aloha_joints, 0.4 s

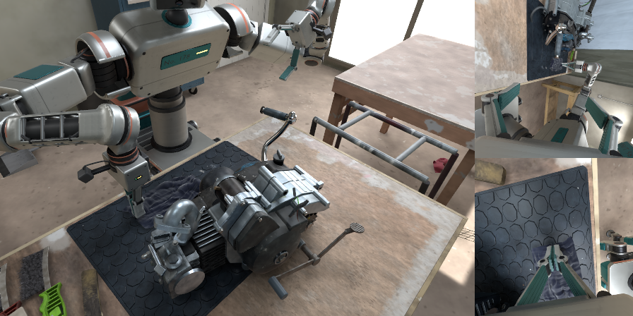R joints 110 72 -77 113 -130 123 87, 543 -428 29, 0 0 -100, -100 -3 0, 1. L joints 87 48 -26 122 -93 95 40, 500 126 259, 4 -86 -52, -11 -52 85, 144. Torso joints 130. Camera 1092 -624 654, -54 55 -64, 69 72 3
[1.517, 0.836, -0.448, 2.128, -1.626, 1.659, 0.692, 1.00, 1.923, 1.251, -1.352, 1.980, -2.271, 2.151, 1.524, 0.01, 0.130]

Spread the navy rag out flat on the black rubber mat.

[1.517, 0.836, -0.448, 2.128, -1.626, 1.659, 0.693, 1.00, 1.927, 1.307, -1.358, 1.932, -2.274, 2.147, 1.423, 0.00, 0.130]
